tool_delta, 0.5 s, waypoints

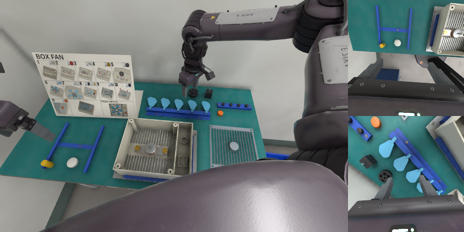R 73 515 466, 0 100 0, -69 0 -72, 64. L -381 352 166, 0 100 1, 99 0 -11, 110. Base. Camera 650, 0 85 53, 100 0 0

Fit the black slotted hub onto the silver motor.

R468414546500500527505 L500500500 B500500500
